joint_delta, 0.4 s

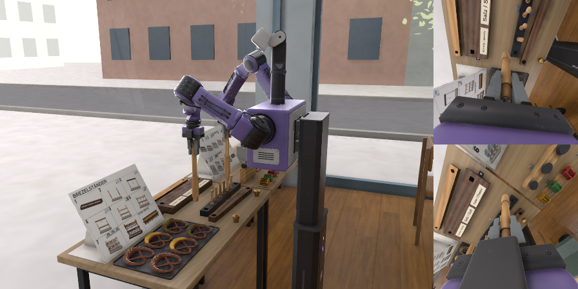R joints 152 -7 -26 112 39 -55 22, 444 -379 309, 0 0 -100, -71 -71 0, 22. L joints 127 17 58 102 101 79 -44, 444 22 314, -1 0 -100, -100 0 1, 22. Torso joints 826. Base. Camera -390 1585 792, 40 -88 -24, -91 -41 -1

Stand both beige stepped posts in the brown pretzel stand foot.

R337527531199523366658478 L413426460205513572275478 B500500500
